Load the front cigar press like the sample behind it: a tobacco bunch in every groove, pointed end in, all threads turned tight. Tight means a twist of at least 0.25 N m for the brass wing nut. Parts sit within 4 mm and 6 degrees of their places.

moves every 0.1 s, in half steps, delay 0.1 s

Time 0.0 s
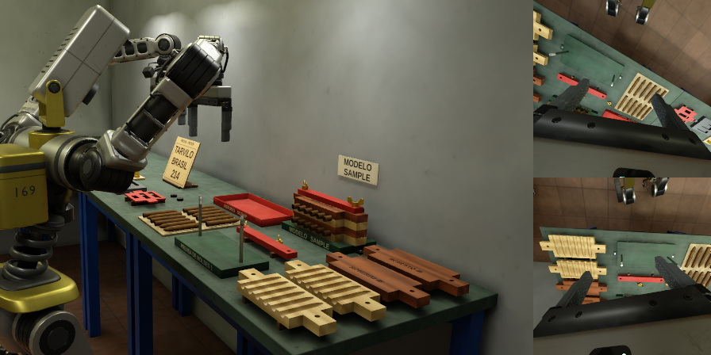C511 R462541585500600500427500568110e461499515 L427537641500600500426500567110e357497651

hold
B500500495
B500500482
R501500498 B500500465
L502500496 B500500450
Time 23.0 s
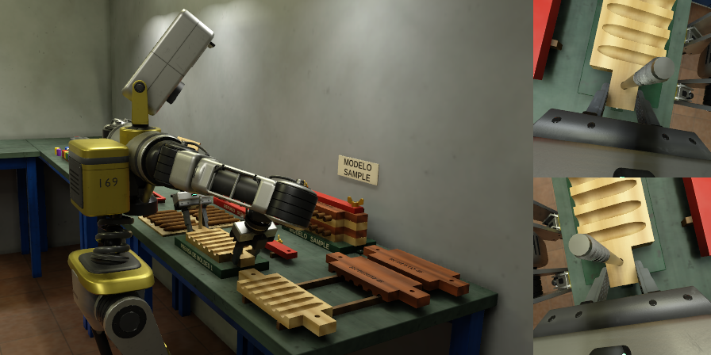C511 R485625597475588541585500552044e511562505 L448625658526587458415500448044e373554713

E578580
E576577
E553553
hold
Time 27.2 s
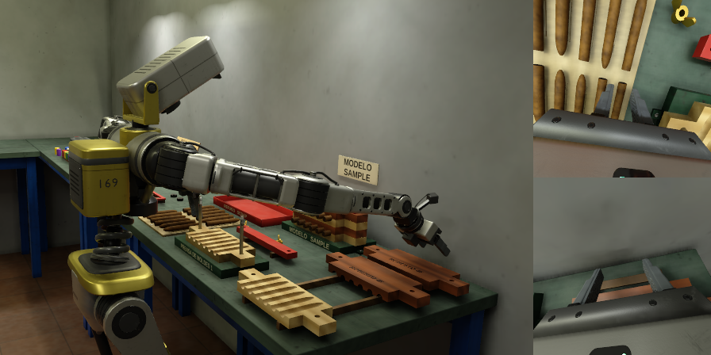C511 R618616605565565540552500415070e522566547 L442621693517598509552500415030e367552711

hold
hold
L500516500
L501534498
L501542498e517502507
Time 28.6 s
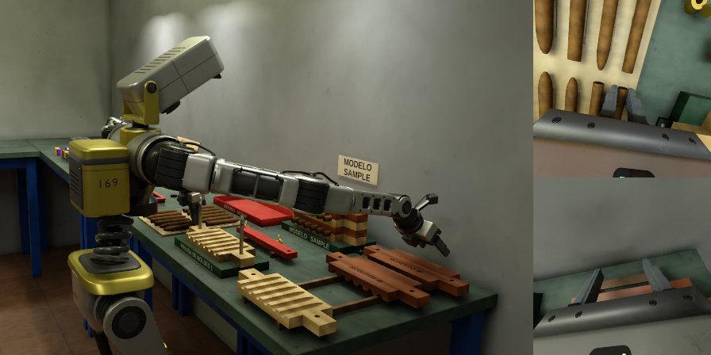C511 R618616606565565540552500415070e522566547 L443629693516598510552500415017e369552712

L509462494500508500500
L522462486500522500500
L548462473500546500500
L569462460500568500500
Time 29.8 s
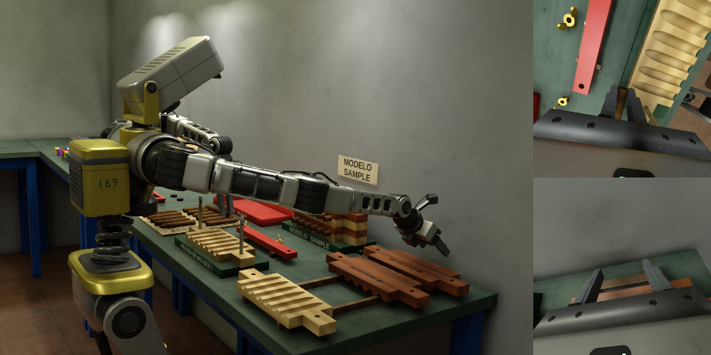C511 R618616606565565540552500415070e522566547 L469610652508598483410500456017e414542711

L487498382498600499500e599498456
L484500379498598499500e602494444
L482502378498598499500
L481506380500598500500
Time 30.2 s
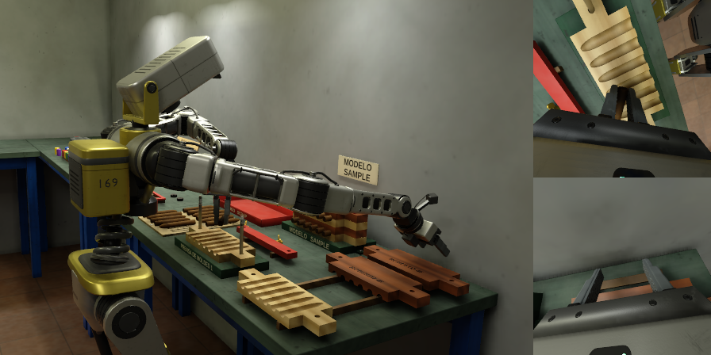C511 R618616606565565540552500415070e522566547 L465610622492598483408500539017e437542698

L482514385500594500500
L483522395499586502500
L487532420497564500500
L493542451498540499500
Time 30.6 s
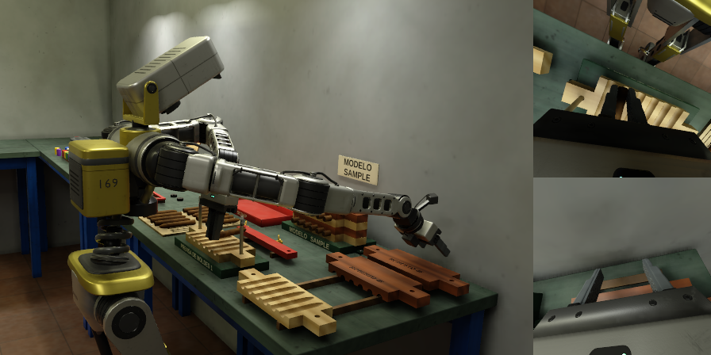C511 R618616606565565540552500415070e522566547 L462615603484598489441499581017e455547678

L498542479498520499500
L499534494
L500520500
hold
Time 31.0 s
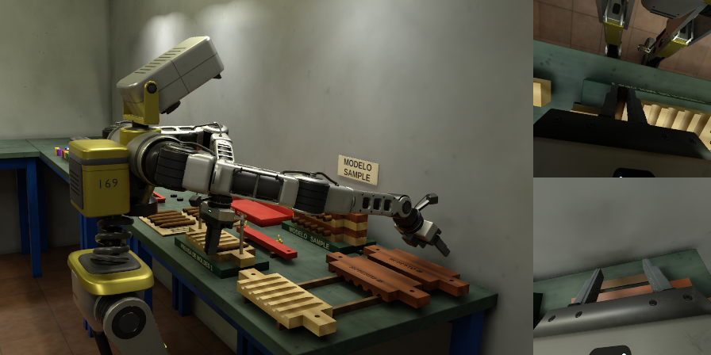C511 R618616606565565540552500415070e522566547 L462622600483598490448500586017e458552675

L502500501
hold
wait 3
L498500499501500498507
hold
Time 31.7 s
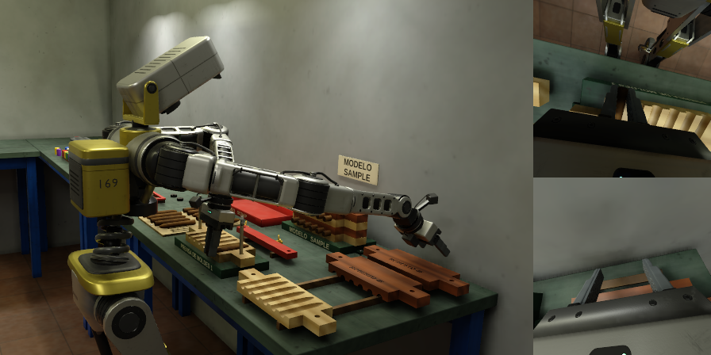C511 R618616606565565540552500415070e522566547 L462622600484598490448500585019e458551675

hold
hold
L500498500
L500484500
L499470502
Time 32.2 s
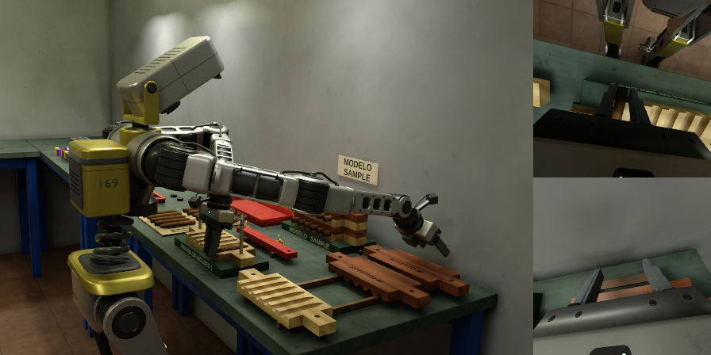C511 R618616606565565540552500415070e522566547 L462619600484598490448500585024e458551675

L500468507
L502470518
L506478551
L509488585500500500506e454482566
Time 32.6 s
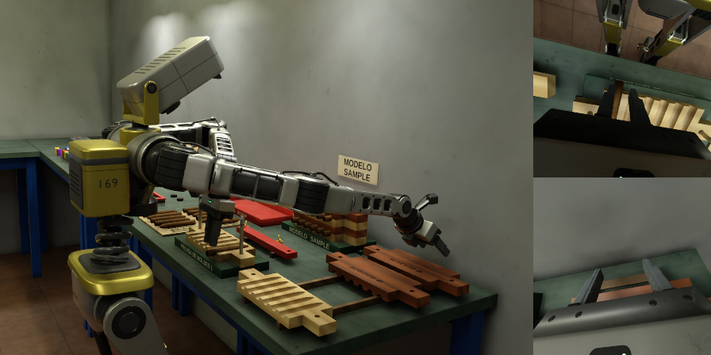C511 R618616606565565540552500415070e522566547 L462614606484598490448500585024e454547680

L511494610
L510496622
L507502627
L501504628
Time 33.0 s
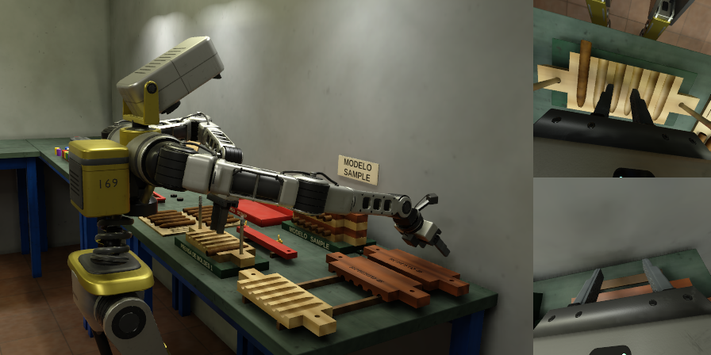C511 R618616606565565540552500415070e522566547 L465613632484598490448501585030e438546699

L494506627502500501500
L490510627
L482512627e408502541
L476514625e409500532
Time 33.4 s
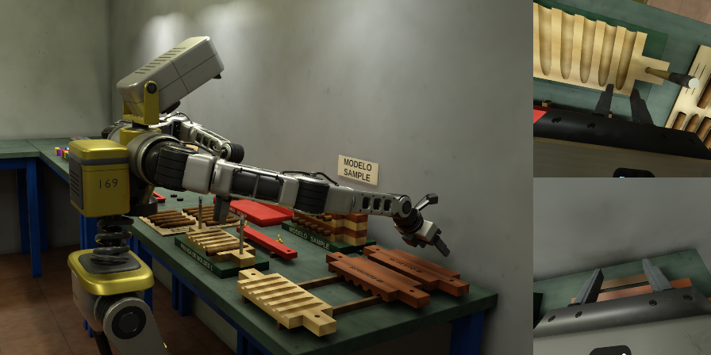C511 R618616606565565540552500415070e522565547 L462615664484598490448500585030e417547711

L470516623e410504525
L467518621e414510518
L466516612e430508510
L466516601
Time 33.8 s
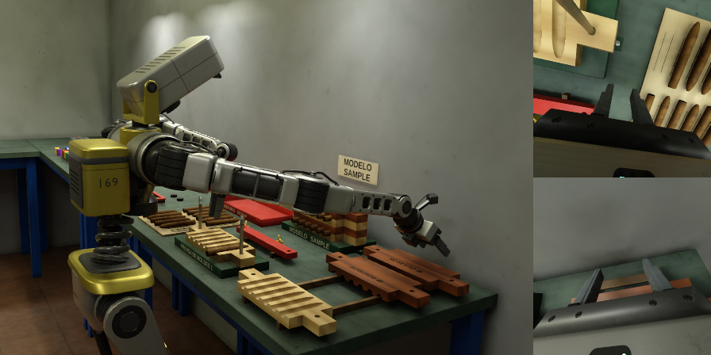C511 R618616606565565540552500415070e522565547 L455619689484598490448500585030e398548715

L475512575
L485508546
L493504520
L498502506
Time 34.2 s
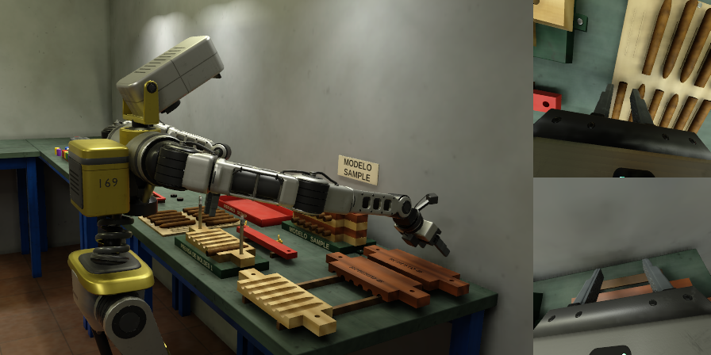C511 R618616606565565540552500415070e522565547 L452621698484598490448500585030e392549715

hold
hold
hold
L501516498
L500534500
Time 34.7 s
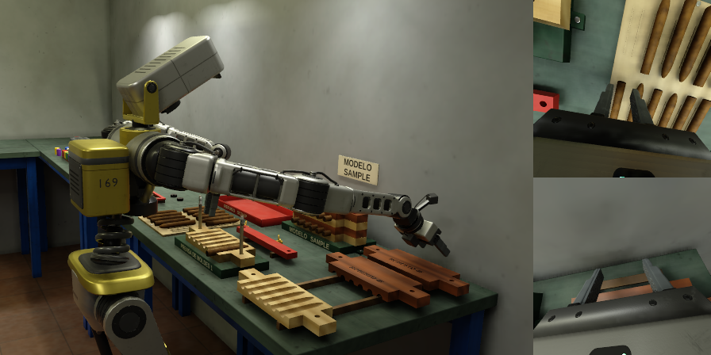C511 R618616606565565540552500415070e522565547 L452624698484598491448500585030e392550715

L500542500
L500538500
L500522500
L500508500500500500485
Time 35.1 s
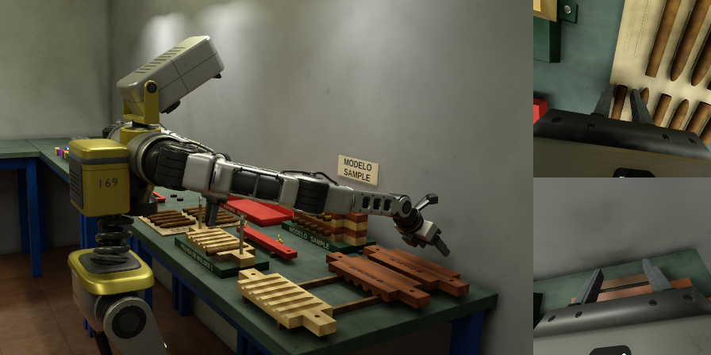C511 R618616606565565540552500415070e522565547 L452630698484598490448500585030e393553715

hold
hold
hold
L500496500
L500482500
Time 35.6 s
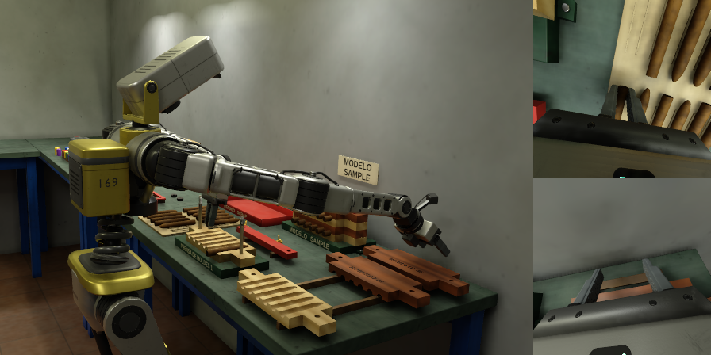C511 R618616606565565540552500415070e522565547 L452630698484598491448500585017e393553715

L500468497
L505462486
L512462469
L525464437e533482498
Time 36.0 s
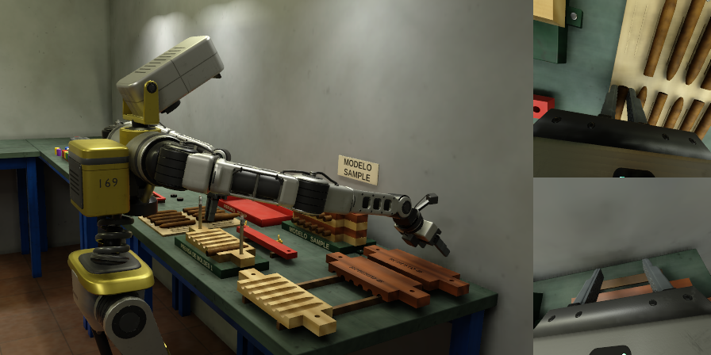C511 R618616606565565540552500415070e522565547 L452623696484598491448500585017e393550715

L535468405e559482495
L538472385e578484489
L536478379e585486483
L528482376
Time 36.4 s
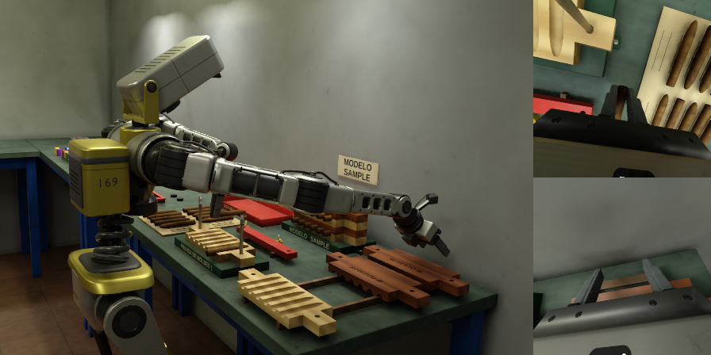C511 R618616606565565540552500415070e522566547 L459617675484598491448499585017e409547713

L519484372
L507490371
L498492370
L490496371e588492447
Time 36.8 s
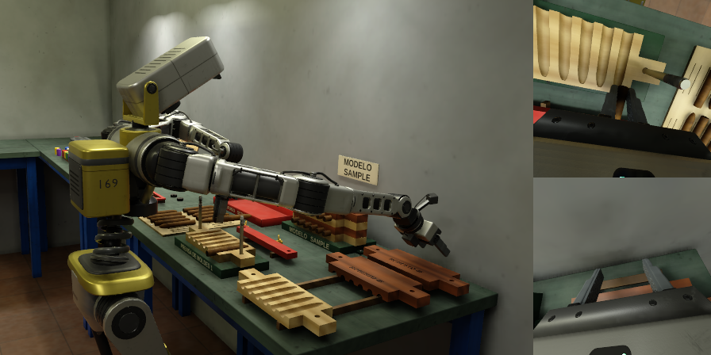C511 R618616606565565540552500415070e522566547 L462613643484598491448499586017e429546704

L486500373
L485506375
L485512382
L488520412
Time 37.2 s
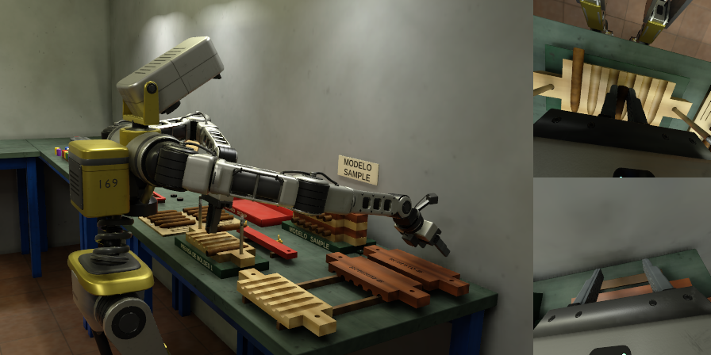C511 R618616606565565540552500415070e522566547 L459614618483598491448499586017e448546688

L492528445
L497532476
L500532493
L500520500
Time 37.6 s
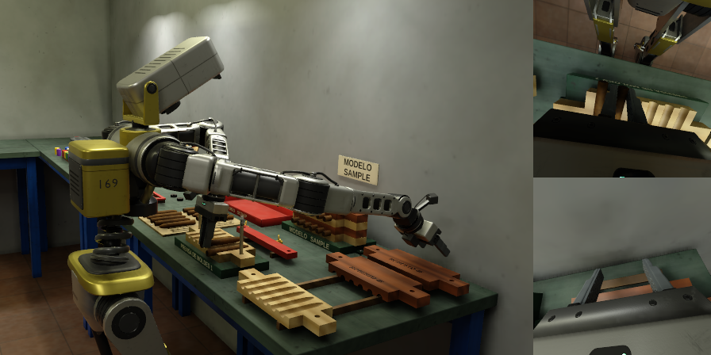C511 R618616606565565540552500415070e522566547 L457620607484598491448499585017e453550682

hold
hold
L502500501500500500507
hold
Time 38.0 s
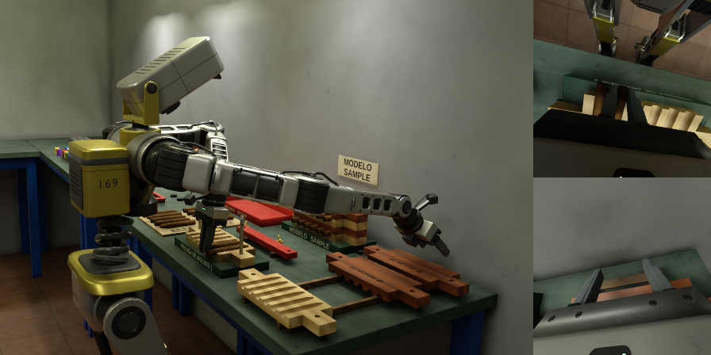C511 R618616606565565540552500415070e522566547 L457622607484598490448500585022e453551682

hold
hold
L499498502
L500484500
L500470500
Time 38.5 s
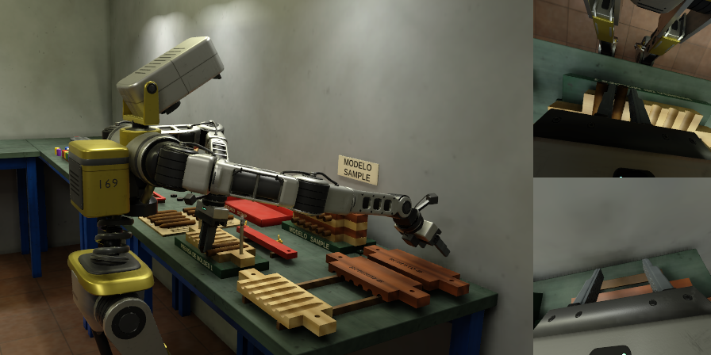C511 R618616606565565540552500415070e522566547 L458620608484598490448500585024e453550682

L500462507500494500500
L502460521500484500500
L505466545500464500500
L510474570500442500506e436476570
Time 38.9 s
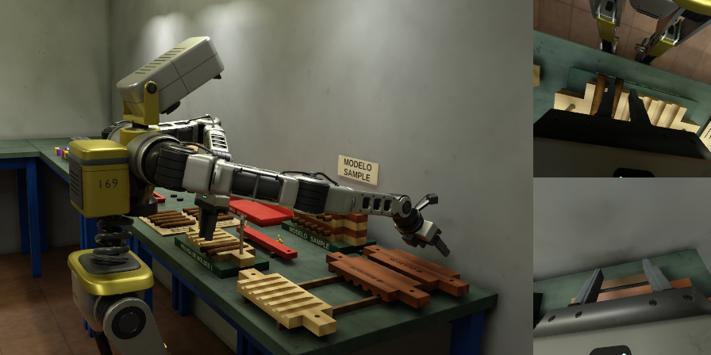C511 R618616606565565540552500415070e522566547 L458612613485598488436500577024e448545688

L514484592499424502500e412482585
L517490609500414500500e396490583
L518494615500410500500e385492574
L515498615500408500500
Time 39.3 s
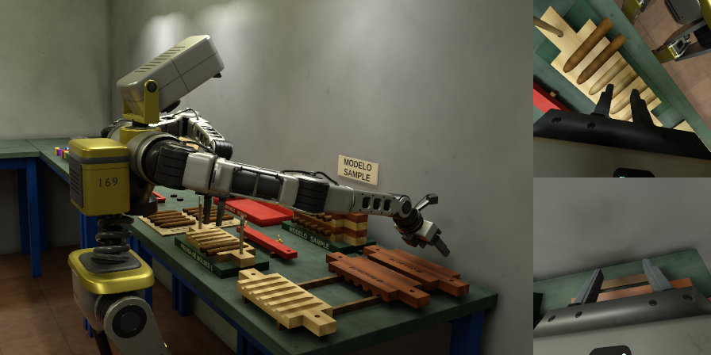C511 R618616606565565540552500415070e522566547 L462609636495598481403500524030e426542706

L513500614502408501500
L510502612502408501500
L499506607500408500500
L490510602500408500500
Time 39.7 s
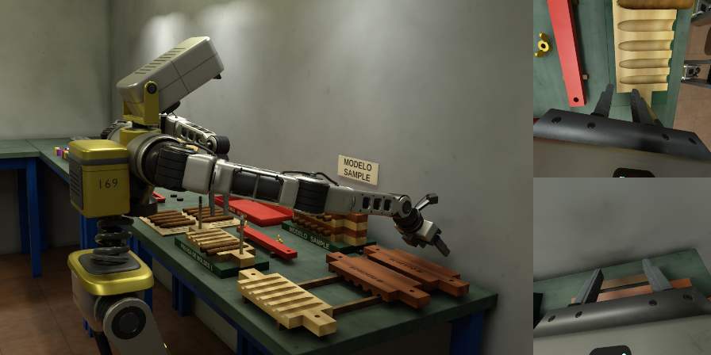C511 R618616606565565540552500415070e522566547 L463610663510598483415499447030e403544714

L479512597502408501500e412506507
L470516592502408501500
L462518586503408500500
L453520582502406501500
